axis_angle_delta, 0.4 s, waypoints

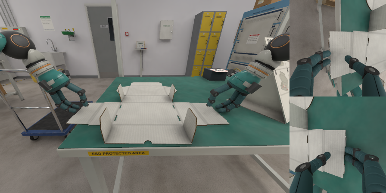R 555 -277 29, 19 42 -89, 8 -91 -42, 36, tips 0 -27 145, 12 26 146, -12 26 147. L 555 255 29, 12 -43 -90, -6 -90 42, 35, tips 0 26 146, 12 -26 147, -12 -26 147. Base. Head 0 26. Camera 199 0 240, 90 0 -43, 0 -100 0

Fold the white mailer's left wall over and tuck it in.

right position: -0.1 1.2 0.1; rotation: -0.84 -0.52 -0.15 0.1; gripper: 3.6; thumb: 0.0 0.0 0.1; index: 0.0 0.0 0.0; middle: 0.0 0.0 0.0
left position: 0.0 -1.1 0.1; rotation: 0.32 -0.58 0.75 0.1; gripper: 3.5; thumb: 0.0 0.0 0.0; index: 0.0 0.0 0.0; middle: 0.0 0.0 0.0
base: 0.0 0.0 0.0
